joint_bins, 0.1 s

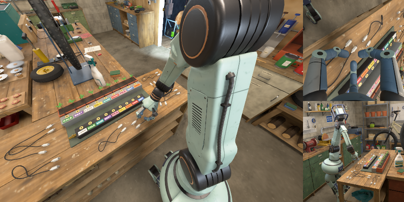R joints 20 11 133 50 53 -93, 318 29 967, 5 59 -80, 83 42 36, 25, tips 0 -21 132, 18 10 133, -18 10 133. Torso joints 266. Base. Camera 34 165 1509, 50 -37 -78, -60 -80 0

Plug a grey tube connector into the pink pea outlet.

128 136 126 130 127 127 45 128 128 128 128 128 128 128 128 128 128 128 128 128
